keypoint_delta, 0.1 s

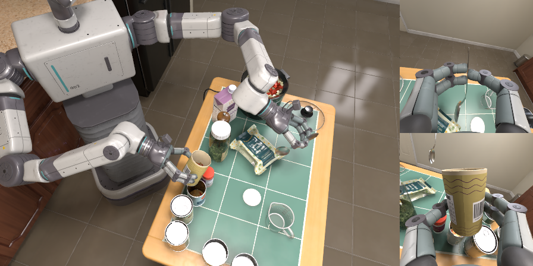R -11 785 368, 90 30 -32, -22 -33 -92, 55, tips 0 -37 145, 12 35 146, -12 34 146. L 335 715 432, 81 43 -40, -36 -19 -92, 0, tips 0 9 130, 12 -5 130, -12 -4 129. Camera 999, 1 84 54, 100 -1 0

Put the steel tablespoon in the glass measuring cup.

R500500500496495487503505514t500520495i500483497m500483497 L501522451502492499501495499t500480486i500514491m500521478
